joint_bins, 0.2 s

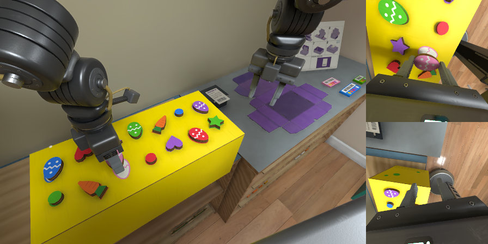R joints 142 48 -130 120 -75 29 28, 437 -366 349, 0 0 -100, -81 -59 0, 50. L joints 125 9 -105 122 -64 24 -50, 393 58 310, 0 1 -100, -97 -26 0, 61. Torso joints 756. Base. Head -18 47. Camera 126 -27 671, 65 -21 -73, -31 -95 0

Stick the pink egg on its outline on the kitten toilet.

128 129 128 128 128 128 127 116 127 125 128 125 128 129 122 132 128 128 128 128 128 128
